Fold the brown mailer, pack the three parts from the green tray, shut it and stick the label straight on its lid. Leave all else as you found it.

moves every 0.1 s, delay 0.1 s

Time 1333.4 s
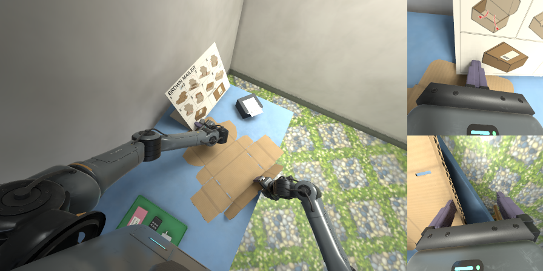C568 R577719262495600507563508422094e594630186 L488711353440557557568499573000e448632293

hold
hold
hold
hold
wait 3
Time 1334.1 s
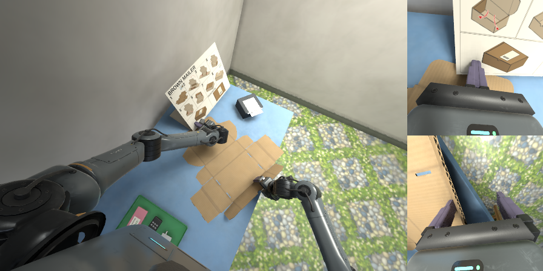C568 R577719262495600507563508422094e594630186 L488711353440557557568499573000e448632293

hold
hold
hold
hold
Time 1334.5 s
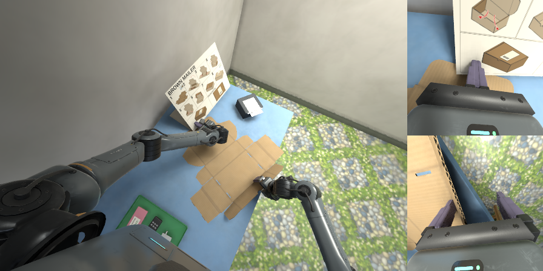C568 R577719262495600507563508422094e594630186 L488711353440557557568499573000e448632293

hold
hold
hold
hold
hold
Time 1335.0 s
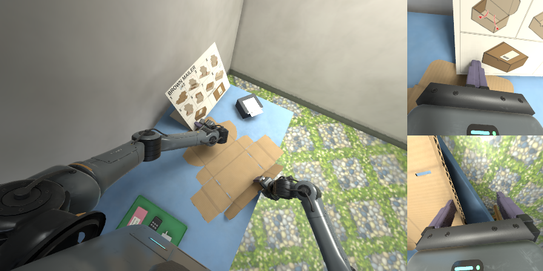C568 R577719262495600507563508422094e594630186 L488711353440557557568499573000e448632293

hold
hold
hold
hold
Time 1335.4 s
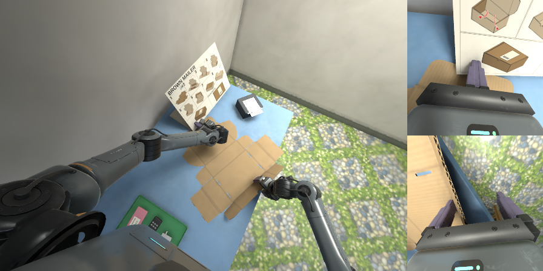C568 R577719262495600507563508422094e594630186 L488711353440557557568499573000e448632293

hold
hold
hold
hold
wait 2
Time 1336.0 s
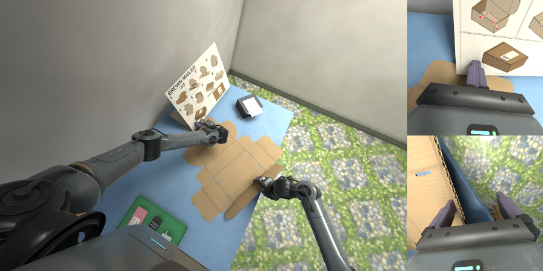C568 R577719262495600507563508422094e594630186 L488711353440557557568499573000e448632293

hold
hold
hold
hold
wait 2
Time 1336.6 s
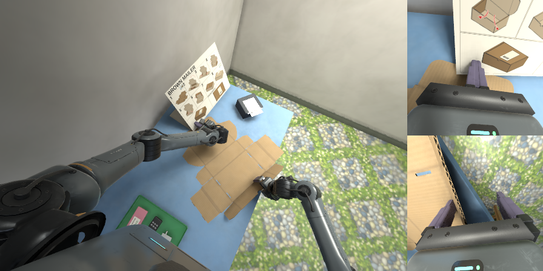C568 R577719262495600507563508422094e594630186 L488711353440557557568499573000e448632293

hold
hold
hold
hold
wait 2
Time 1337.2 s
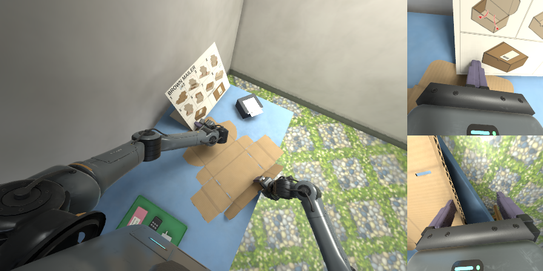C568 R577719262495600507563508422094e594630186 L488711353440557557568499573000e448632293

hold
hold
hold
hold
hold
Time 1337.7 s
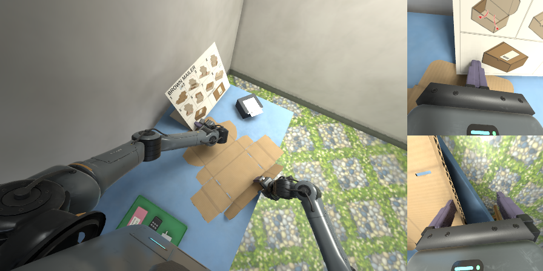C568 R577719262495600507563508422094e594630186 L488711353440557557568499573000e448632293

hold
hold
hold
hold
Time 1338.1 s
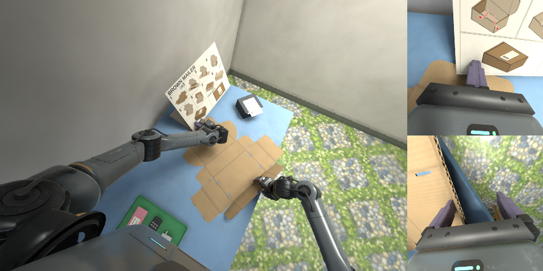C568 R577719262495600507563508422094e594630186 L488711353440557557568499573000e448632293

hold
hold
hold
hold
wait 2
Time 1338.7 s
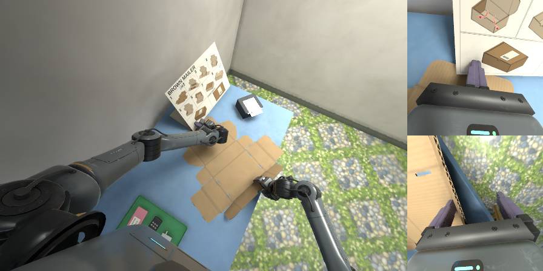C568 R577719262495600507563508422094e594630186 L488711353440557557568499573000e448632293

hold
hold
hold
hold
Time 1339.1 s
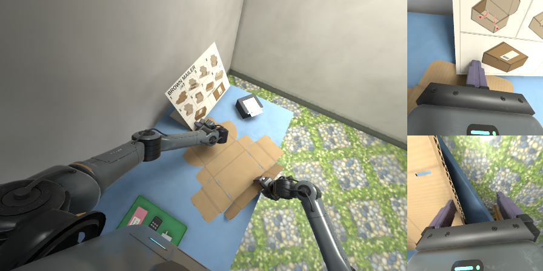C568 R577719262495600507563508422094e594630186 L487711353440556557568499573000e448632293

hold
hold
hold
hold
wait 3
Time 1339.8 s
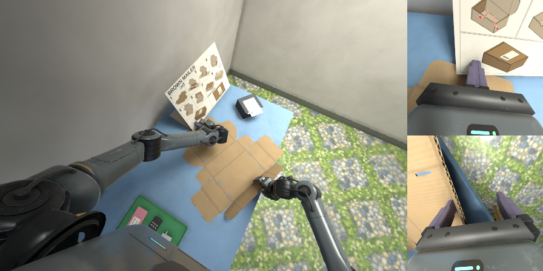C568 R577719262495600507563508422094e594630186 L487711353440556557568499573000e448632293

hold
hold
hold
hold
R514514479
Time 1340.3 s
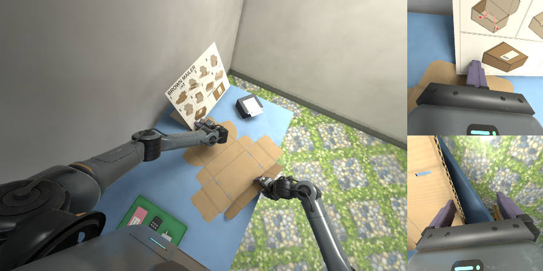C568 R577719262495600507563508422094e594630186 L487711353440556557568499573000e448632293

L480508509
hold
L480508508
R513514480
L481508508
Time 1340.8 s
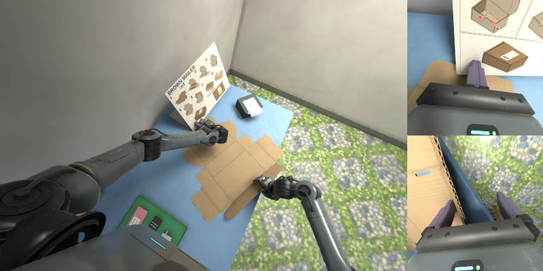C568 R577719262495600507563508422094e594630186 L487711353440556557568499573000e448632293

hold
hold
L482508507
R512514481
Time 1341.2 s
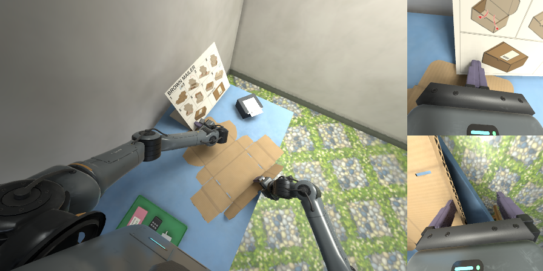C568 R577719262495600506563508422094e594630186 L487711353440556557568499573000e449632293

hold
hold
hold
hold
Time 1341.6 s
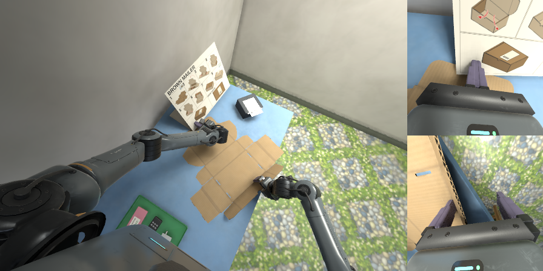C568 R577719262496600506563508422094e594630186 L487711353440556557568499573000e449632293

hold
hold
hold
hold
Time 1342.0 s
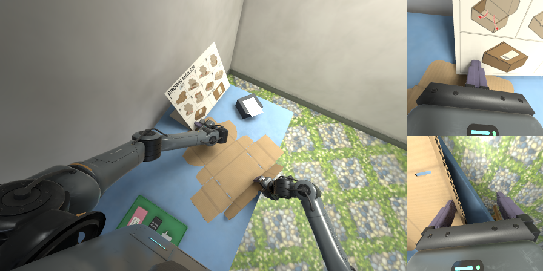C568 R577719262496600506563508422094e594630187 L487711353440556557568499573000e449632293

hold
hold
hold
hold
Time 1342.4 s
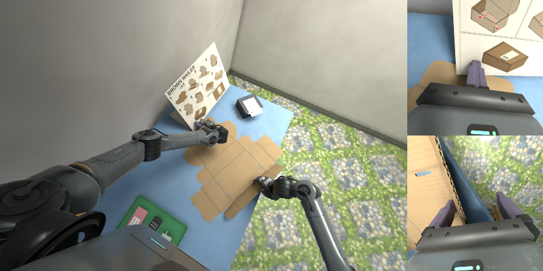C568 R577719262496600506563508422094e594630187 L487711353440556557568499573000e449632293

hold
hold
L482508507
hold
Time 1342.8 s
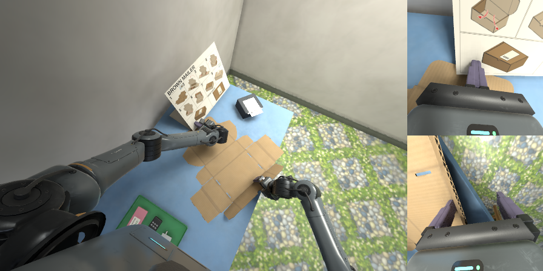C568 R577719262496600506563508422094e594630187 L487711353440556557568499573000e449632293

hold
hold
hold
hold
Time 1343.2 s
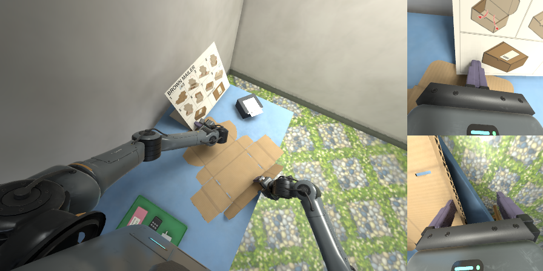C568 R577719262496600506563508422094e594630187 L487711353440556557568499573000e449632293

hold
hold
hold
hold
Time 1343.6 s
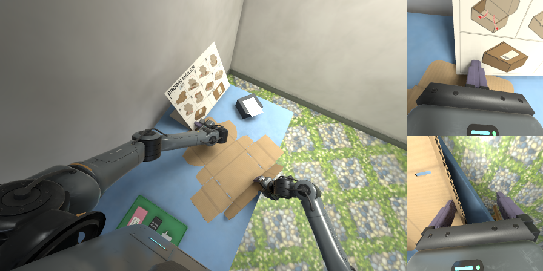C568 R577719262496600506563508422094e594630187 L487711353440556557568499573000e449632293

hold
hold
hold
L482508507
